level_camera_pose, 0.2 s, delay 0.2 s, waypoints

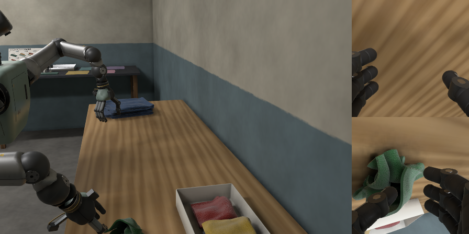R -227 578 836, 30 78 55, -59 -30 75, 31, tips 0 -25 144, 23 24 147, 0 24 146, -23 24 147. L -333 475 1596, 17 98 3, 69 -14 71, 79, tips 0 49 145, 23 -48 147, 0 -48 147, -23 -48 147. Base. Camera 674, 0 29 96, 100 0 0
R443644459530578555441470575031t500500500i500500500m500500500r500500500 L417619649517598503569486571079t500500500i500500500m500500500r500500500 B500500500

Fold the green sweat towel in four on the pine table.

R444646459532576557454460579031i500500501r500500501
